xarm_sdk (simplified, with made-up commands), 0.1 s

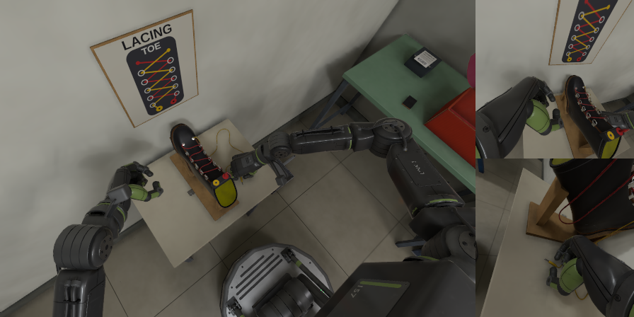R 487 -103 -4, -1 0 -100, 44 90 0, 7, tips 18 31 107, 18 63 108, 6 44 74, -10 40 66, -21 39 59. L 555 143 239, -7 -71 -70, -100 1 9, 8, tips 18 -30 106, 18 -63 108, 6 -43 74, -10 -40 66, -21 -39 60. Base. Camera 314 154 800, 27 -34 -90, -62 -78 11
right.set_servo_cartesian([486.7, -103.2, -3.7, -179.8, -0.4, 153.9])
right.set_gripper_position(64)
right.move_thumb(17.6, 31.0, 106.6)
right.move_index(17.8, 62.6, 107.9)
right.move_middle(6.5, 43.9, 73.8)
right.move_ring(-10.0, 40.3, 66.0)
right.move_little(-21.3, 39.4, 59.1)
left.set_servo_cartesian([555.0, 143.5, 238.7, 172.7, -44.8, -85.2])
left.set_gripper_position(72)
left.move_thumb(17.6, -30.1, 106.5)
left.move_index(18.0, -62.8, 108.4)
left.move_middle(5.8, -43.5, 74.3)
left.move_ring(-9.8, -40.1, 66.4)
left.move_little(-21.3, -38.9, 60.1)
base.move(0.0, 0.0, 0.0)

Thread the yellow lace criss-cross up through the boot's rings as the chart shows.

right.set_servo_cartesian([486.7, -103.4, -3.7, -179.8, -0.3, 153.9])
right.set_gripper_position(67)
right.move_index(17.3, 62.8, 107.6)
right.move_middle(6.5, 44.1, 73.1)
right.move_ring(-10.0, 40.6, 65.8)
right.move_little(-21.0, 39.3, 59.2)
left.set_gripper_position(96)
left.move_thumb(17.6, -28.1, 106.5)
left.move_index(18.0, -61.8, 108.4)
left.move_middle(5.7, -43.7, 74.4)
left.move_ring(-9.8, -40.1, 65.4)
left.move_little(-21.3, -38.9, 59.1)
base.move(0.0, -0.1, 0.0)
